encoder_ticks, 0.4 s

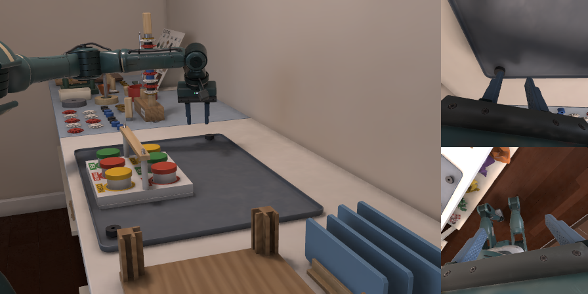R joints 121 50 -74 125 132 -108 85, 269 -175 296, 0 0 -100, 0 -100 0, 110. L joints 76 80 -73 63 66 -93 -91, 378 707 83, -11 32 -94, -95 -30 1, 41. Torso joints 256. Base. Camera 860 -733 448, -26 92 -29, 96 27 -2
3425,2614,1210,3468,3546,815,3019,110,2912,2959,1221,2767,2801,995,1018,41,256,0,0,2048

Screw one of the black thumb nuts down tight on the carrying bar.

3425,2614,1210,3468,3546,815,3019,110,2925,2864,1171,2544,2766,1112,896,41,256,0,0,2048
